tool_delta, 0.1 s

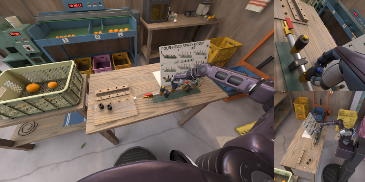R 261 464 410, 1 100 0, -74 1 67, 22, tips 12 23 104, 20 58 105, 5 57 105, -8 34 52, -17 33 48. Base. Head -9 52. Camera 567, 0 79 61, 100 0 0

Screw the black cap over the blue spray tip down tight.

R500500500500501541485t503519494i498488497m499489496r500500498l500500499 B500500500
